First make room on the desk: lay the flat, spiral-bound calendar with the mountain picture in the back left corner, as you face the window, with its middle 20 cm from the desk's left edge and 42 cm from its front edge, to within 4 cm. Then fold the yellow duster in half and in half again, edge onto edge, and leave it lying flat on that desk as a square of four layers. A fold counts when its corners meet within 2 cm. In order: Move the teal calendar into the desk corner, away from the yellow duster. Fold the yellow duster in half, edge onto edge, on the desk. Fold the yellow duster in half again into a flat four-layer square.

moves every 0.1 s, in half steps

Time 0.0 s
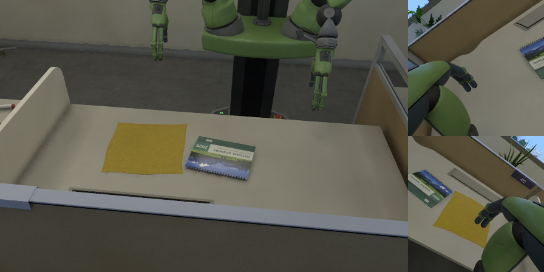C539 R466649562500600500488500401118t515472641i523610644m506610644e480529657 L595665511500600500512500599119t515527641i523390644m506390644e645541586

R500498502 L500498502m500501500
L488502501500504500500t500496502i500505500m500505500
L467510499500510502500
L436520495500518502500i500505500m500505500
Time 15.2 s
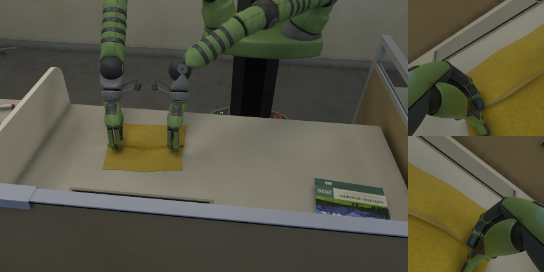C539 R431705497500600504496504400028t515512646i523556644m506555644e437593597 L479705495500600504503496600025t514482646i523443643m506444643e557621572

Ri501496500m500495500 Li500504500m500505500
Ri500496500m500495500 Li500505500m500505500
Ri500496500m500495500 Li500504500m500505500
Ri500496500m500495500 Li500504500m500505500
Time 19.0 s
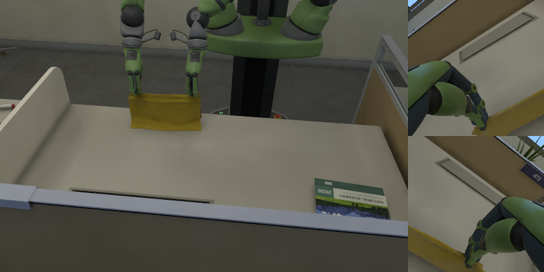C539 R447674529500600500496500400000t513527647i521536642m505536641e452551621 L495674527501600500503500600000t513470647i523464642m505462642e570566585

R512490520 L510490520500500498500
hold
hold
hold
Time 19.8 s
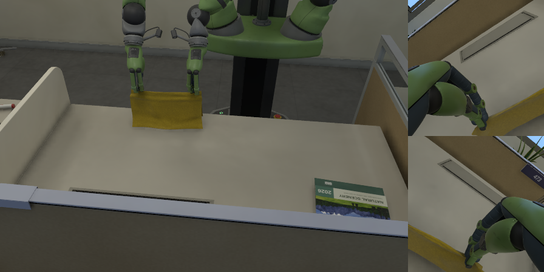C539 R448673531500600500497500400000t513528647i521536642m505536641e453550623 L495673529502600500503500600000t513470647i523464642m505462642e570564587

R502500502
hold
hold
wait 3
R502488498 L501488496
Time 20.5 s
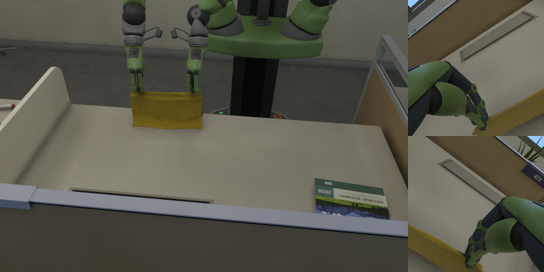C539 R448674531500600500497500400000t513528647i521536642m505536641e453550623 L495673529502600500503500600000t513470647i523464642m505462642e570564587

R500478492 L500478492
R500468482 L500470480
R502468469 L500470469
R501480457 L501482457
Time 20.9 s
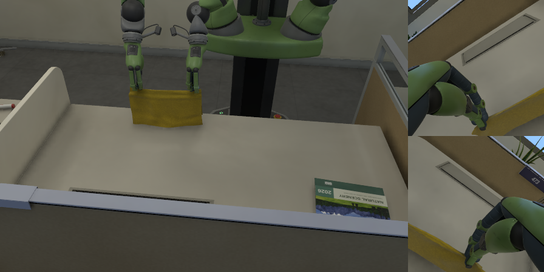C539 R448669527500600500497500400000t513528647i521536642m505536641e452550624 L495669525502600500503500600000t513470647i523464642m505462642e572564585

R499496449 L499496449
R499510449 L501512447
R499520449e486534456 L499520449
R500522451e488536455 L500522451498500502500
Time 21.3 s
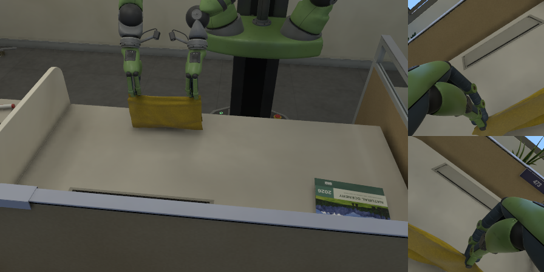C539 R447670519500600500497500400000t513528647i521536642m505536641e450555618 L495670517502600500503500600000t513470647i523464642m505462642e572569581

R500524451e490536455 L500524453
R501520457e494532460 L501520457
R500516463 L502516463
R500510471 L500510473
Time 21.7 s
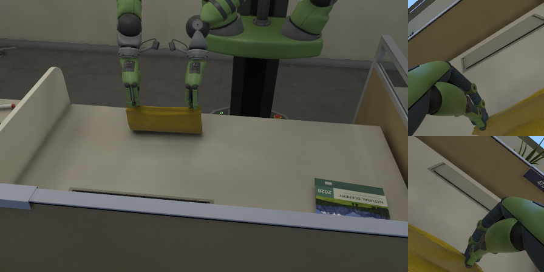C539 R447675509500600500497500400000t513528647i521536642m505536641e448561611 L494675507501600500503500600000t513470647i523464642m505462642e571575576

R500506480 L500508482
R502502489498500500500 L502502489
hold
hold
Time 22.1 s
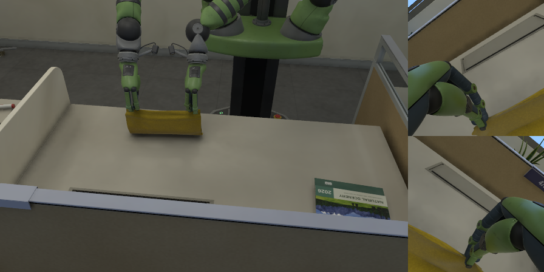C539 R447676506500600500497500400000t513528647i521536642m505536641e448563608 L494676504501600500503500600000t513470647i523464642m505462642e570578575

L502498502
hold
R503498503
R503498512 L502500510
R504500518 L502500520
R503504522 L503504524
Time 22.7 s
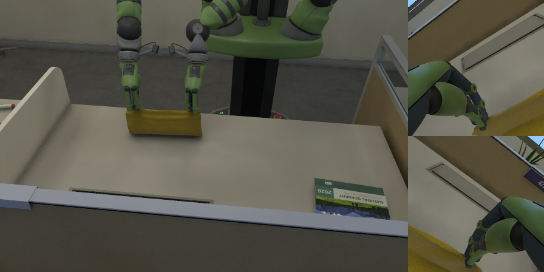C539 R447676507500600499497499400000t513528647i521536642m505536641e448562609 L494676505501600500503500600000t513470647i523464642m505462642e570577576

R504510520 L504510520
R503516514 L503516512
R502518508 L502518508
R503518505 L501516506
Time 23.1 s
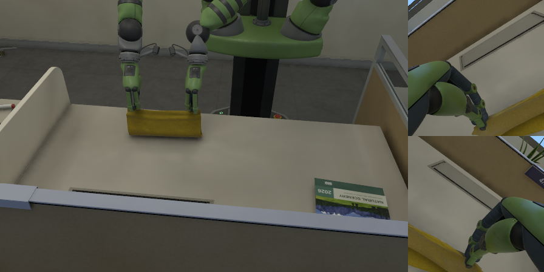C539 R447679510500600500496500400000t513528647i521536642m505536641e449562609 L494679508501600500503500600000t513470647i523464642m505462642e569577577

R503512503 L503512503
L502506502
L502502502
R502498502
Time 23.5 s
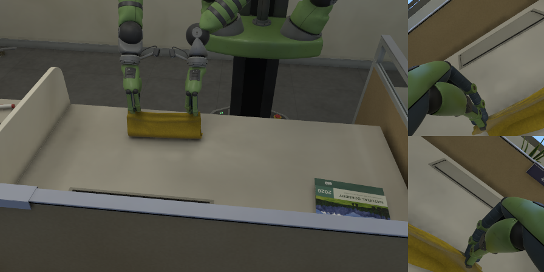C539 R447681510500600500497500400000t513528647i521536642m505536641e450562607 L494681508501600500503500600000t513470647i523464642m505462642e569578577

hold
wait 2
R501504494502500500500 L503504493502500500500
R501512484504500499500 L502510481504500499500
R500522469508500500500 L501520467506500501500
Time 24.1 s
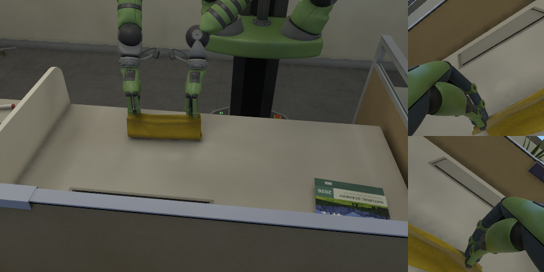C539 R447682509500600501497501400000t513528647i521536642m505536641e449564606 L494682507501600501503499600000t513470647i523464642m505462642e569579575

R501526459508500500500 L501526459508500500500
R501532455508500500500 L501532457510500500500
R501534457508500500500 L501534457510500500500
R499536459508500500500 L499536459508500500500
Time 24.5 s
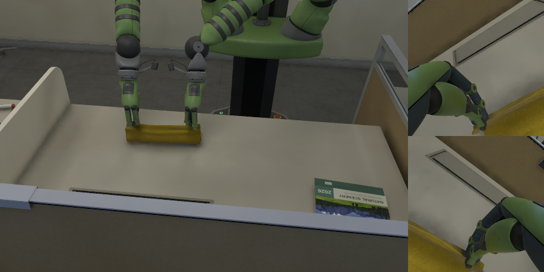C539 R447689500500600508497508400000t513528647i521536642m505536641e447573599 L494689498502600508503492600000t513470647i523464642m505462642e569590569

R501536459508500500500 L499538459509500502500
R500540461510502500500 L500540461509500502500
R500540463510502500500 L500540463510500500500
R501536467508500500500 L502538469508500500500
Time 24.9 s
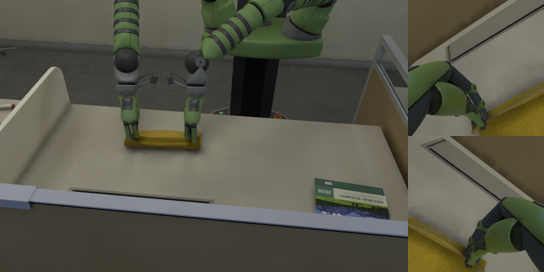C539 R446696494501599514496514401000t513528647i521536642m505536641e446584591 L494695492501599513503487599000t513470647i523464642m505461642e568604565

R502530473506500501500 L501532475506500501500
R502522481 L502524483504500501500
R501516487502500502500 L502516489
R501508494 L503508495
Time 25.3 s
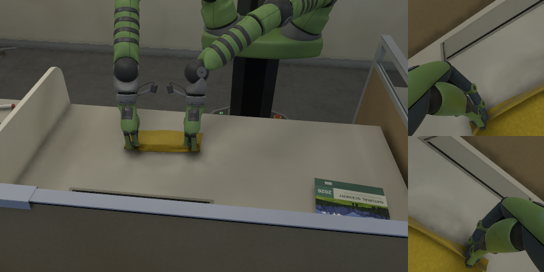C539 R446701490501599517496517402000t513528647i521536642m505536641e447590587 L493701488501599517504483598000t513470647i523464642m505461642e566615564

hold
R500498502
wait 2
L502498502
R502498502 L502500502
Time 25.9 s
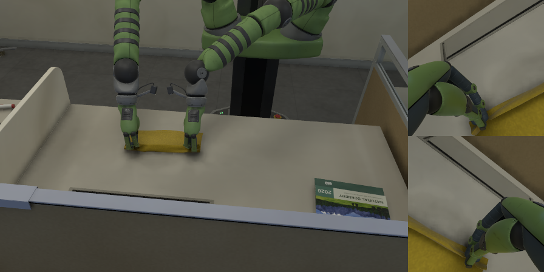C539 R446702490500599517496517402000t513528647i521536642m505536641e447591586 L493701487501599517504483599000t513470647i523464642m505461642e566616564

R502506500494500499500 L502506500494500501500
R502514498488498501500 L503514497488500503500
R502516498486498501500 L504516499486500501500
R502512500488500501500 L502514502488500501500
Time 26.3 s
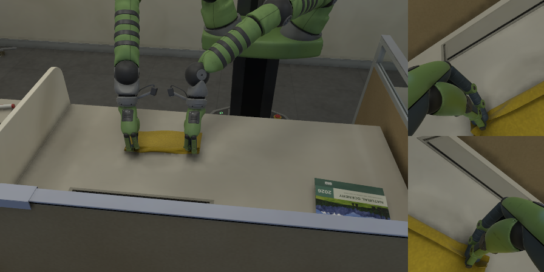C539 R446704489500599511497511401000t513528647i521536642m505536641e447591586 L493704486500599511504489599000t513470647i523464642m505461642e566614564

R502506502 L503508503
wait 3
R502498502 L502498502
hold
hold
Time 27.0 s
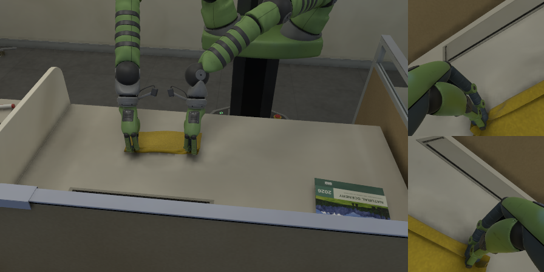C539 R446704488500600509496509400000t513528647i521536642m505536641e447591587 L493704486500600508504492600000t513470647i523464642m505461642e566613565

hold
R502496502 L502498502
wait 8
Rt503524498i497490493m500497498 Lt503474497i495510494m501506497
Rt503510500i501504499m501509501 Lt503489500i499499498m501494500
Rt502492500i503527504m501526503 Lt501509501i501479502m501477502
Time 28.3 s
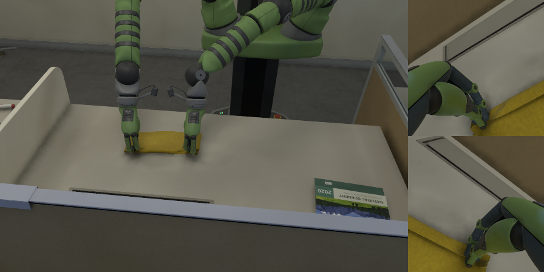C539 R446704488500600509496509400000t513529647i522537642m505537641e447590587 L493704486500600509504491600000t514469647i524464642m506461642e566613565

Rt501481499i502528503m501530503 Lt500519499i499470502m500471502
Rt501479498i500524501m500521501 Lt501523499i500474502m500478501
Rt500489499i499516499m500511500 Lt500518498i499485501m500489500
Ri499511499 Li499495500m500497500
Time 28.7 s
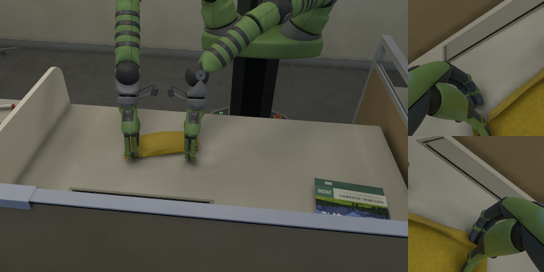C539 R446704488500600509496509400039t515512646i523566644m506567644e447590587 L493704486500600509504491600040t515487647i524433644m506432644e566613565

Ri499508499 Lt500501500
Lt500496501
R500502502i500501500 L502500502
R500504500 L504502499t500497500
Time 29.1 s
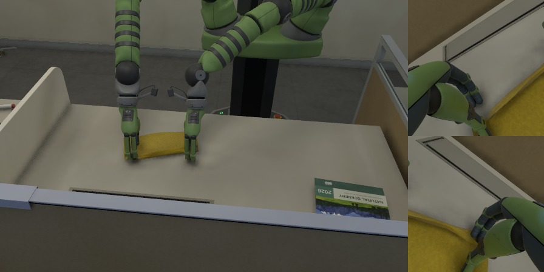C539 R446704488500600509496509400047t515511646i522575643m506571644e447590587 L493704486500600508504492600044t515489647i523430644m506430644e566613565

R502504498i501498501 L503502497
R501502496 L503502495
R501502494i500498501 L503502493
R501502494i500499501 L503500493
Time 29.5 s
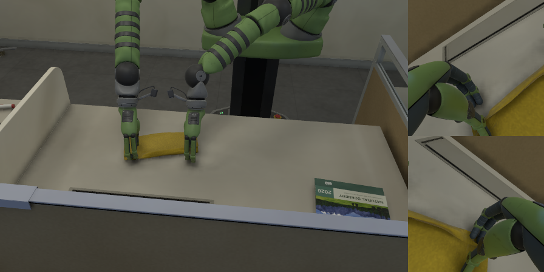C539 R446704487500600508496508400044t515511646i523572643m506570643e447592586 L493705485500600508504492600042t515488646i523432644m506431644e566615564

R503502493m500502501 L503500493
R503502493 L503500493i500498500
R503502493 L503500493t500499500
R503502493 L503500493i501497501
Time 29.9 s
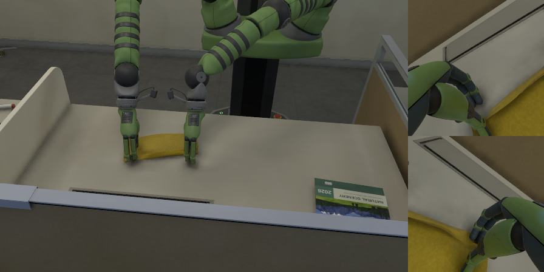C539 R446704486501600508496508400044t515511646i523570643m506570643e447593585 L493705483500600508504492600042t515488646i523431643m506431644e565618564

R501502494i501502501 L503500495m500499500
R501502494i501503501 L503500495
R501502494m500503501 L501502496
R503500495500498500500 L503496495
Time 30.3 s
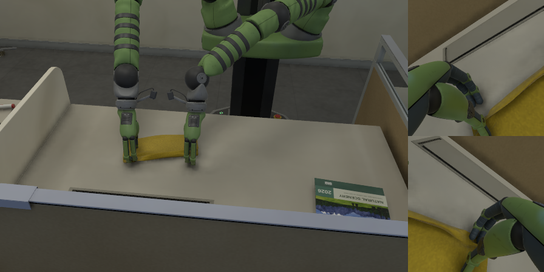C539 R446704484501600508496508400044t515511646i523570644m506570644e447594585 L493705482500600508504492600042t515487646i523431644m506430644e565621565

R503492497 L506482499
R502482500500492500500 L508464500500506500500i500497500
R504466499500478500500 L513440501498514502500i499500500
R502454500500466500500i500499500m500499500 L520428506498520502500t500501500i499501500
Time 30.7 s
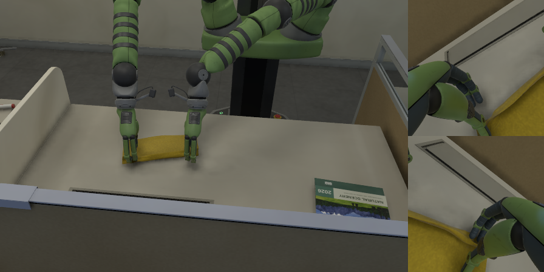C539 R446702483500600508502508400046t515511646i524572644m506573644e445595586 L494700481501600508507492599043t515487646i523429644m506430644e567615563

R504448499500458498500 L534428513498524502500
R509450502500456498500 L545438521498526500500
R516452507498458498500m500499500 L557450527498526500500
R523460513498458498500 L564460533498526500500
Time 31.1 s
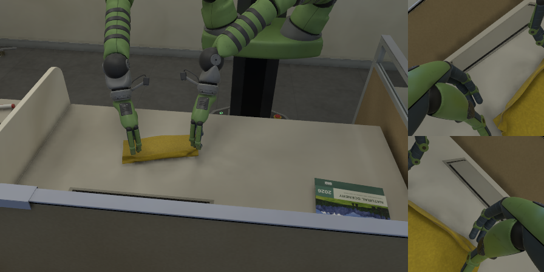C539 R447693483499600508529508404045t515511646i524571644m506572644e439600591 L501688484501600506523494597044t515488646i523430644m506430644e578593561

R531468520498458498500 L567468537498524502500
R536478523500456498500 L569470536500524502500e572426495
R540484526500458500500 L569472536500524502500e575436496
R542488526500458500500 L569470534500526500500
